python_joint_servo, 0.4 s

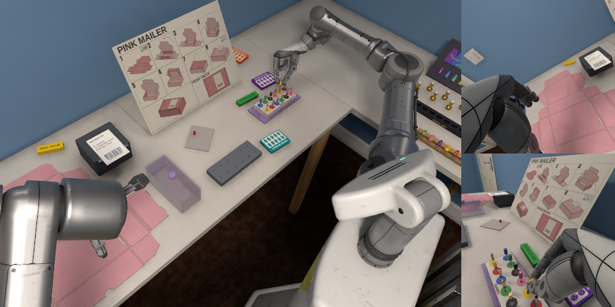R joints 38 90 -38 66 143 -78 -35, 537 -594 68, -21 50 -84, 89 45 5, 0, tips 17 41 135, 18 61 136, 7 49 68, -11 46 61. L joints 98 88 -55 109 -86 91 -134, 509 281 335, 0 0 -100, -100 0 0, 104, tips 9 10 133, 25 -112 135, 6 -113 135, -11 -113 131. Torso joints 519. Camera 143 417 977, 30 -54 -78, -82 -56 7
right.servo_j([0.659, 1.577, -0.655, 1.158, 2.503, -1.362, -0.619])
right.gripper.move(0.000)
right.move_thumb(0.017, 0.041, 0.135)
right.move_index(0.018, 0.061, 0.136)
right.move_middle(0.007, 0.049, 0.068)
right.move_ring(-0.011, 0.046, 0.061)
left.servo_j([1.708, 1.538, -0.962, 1.902, -1.502, 1.583, -2.340])
left.gripper.move(0.104)
left.move_thumb(0.009, 0.010, 0.133)
left.move_index(0.025, -0.112, 0.135)
left.move_middle(0.006, -0.113, 0.135)
left.move_ring(-0.011, -0.113, 0.131)
torso.move(0.519)

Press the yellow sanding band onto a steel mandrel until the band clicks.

right.servo_j([0.644, 1.589, -0.654, 1.184, 2.514, -1.344, -0.617])
right.move_thumb(0.020, 0.050, 0.132)
right.move_index(0.019, 0.052, 0.133)
